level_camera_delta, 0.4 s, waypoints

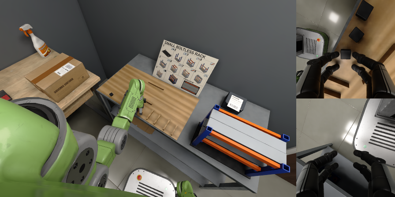R 250 1111 -29, 19 98 -8, -98 19 2, 40, tips 18 -28 147, 18 28 147, -18 28 147, -18 -28 147. L -61 783 454, 0 100 0, 12 0 99, 32, tips 18 24 147, 18 -24 147, -18 -24 147, -18 24 147. Base. Head 20 55. Camera 1627, 0 82 57, 100 0 0

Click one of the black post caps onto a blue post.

R501500500500500500501t500500500i500500500m500500500r500500500 L500500500499500501490t500495500i500505500m500506500r500494500 B500500500
